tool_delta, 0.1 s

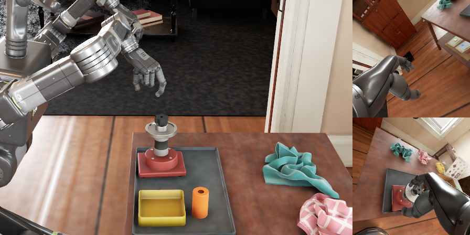R -74 701 1550, -1 100 0, 91 1 -42, 61, tips 15 9 124, 24 85 126, 6 85 125, -10 40 67, -21 39 59. L -179 696 2022, 0 100 0, -100 0 4, 61, tips 15 -9 124, 24 -85 126, 6 -85 125, -10 -40 67, -21 -39 59. Base. Camera 945, 1 46 89, 100 -2 0

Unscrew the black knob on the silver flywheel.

R489515500499500520491t500508500i500495500m500496500r500500498l500500500 L500500500500500500491t500492500i500505500m500504500r500500500l500500500
